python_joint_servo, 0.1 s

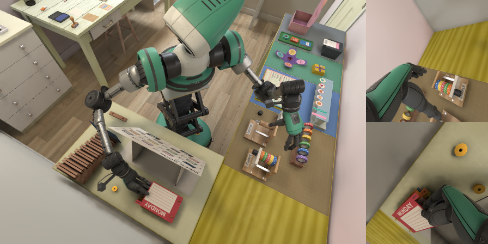R joints -11 60 21 107 81 -61 136, 511 -397 854, 74 62 -26, -9 -29 -95, 0, tips 16 41 123, 22 52 126, 6 51 125, -12 49 121, -27 49 109. L joints 64 29 -19 112 36 -115 29, 540 203 1055, 0 0 -100, -100 0 0, 96, tips 15 12 123, 21 -106 124, 4 -106 125, -13 -107 122, -28 -104 102. Torso joints 205. Base. Camera 673 -336 1739, -44 23 -87, 39 92 5
right.servo_j([-0.187, 1.049, 0.366, 1.875, 1.406, -1.071, 2.368])
right.gripper.move(0.000)
right.move_thumb(0.016, 0.041, 0.123)
right.move_index(0.022, 0.052, 0.126)
right.move_middle(0.006, 0.051, 0.125)
right.move_ring(-0.012, 0.049, 0.121)
right.move_little(-0.027, 0.049, 0.109)
left.servo_j([1.117, 0.503, -0.332, 1.949, 0.628, -2.014, 0.511])
left.gripper.move(0.096)
left.move_thumb(0.015, 0.012, 0.123)
left.move_index(0.021, -0.106, 0.124)
left.move_middle(0.004, -0.106, 0.125)
left.move_ring(-0.013, -0.107, 0.122)
left.move_little(-0.028, -0.104, 0.102)
torso.move(0.205)
base.move(0.000, 0.000, 0.000)

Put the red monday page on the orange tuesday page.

right.servo_j([-0.186, 1.047, 0.361, 1.872, 1.405, -1.066, 2.364])
right.move_thumb(0.018, 0.078, 0.101)
right.move_index(0.018, 0.027, 0.113)
right.move_middle(0.005, 0.041, 0.120)
right.move_ring(-0.011, 0.045, 0.119)
right.move_little(-0.028, 0.050, 0.109)
